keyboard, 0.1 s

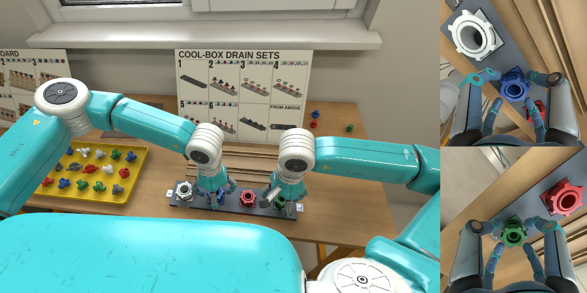R 124 584 280, 0 100 1, 2 -1 100, 52, tips 0 -32 123, 32 0 123, 0 32 123, -32 0 124. L -59 587 307, 1 100 0, -4 1 100, 59, tips 0 36 123, 36 0 123, 0 -37 123, -36 0 123. Base. Camera 630, -6 78 63, 100 8 0

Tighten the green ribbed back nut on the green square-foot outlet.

R> a1 s1 q12 L> q11 x1
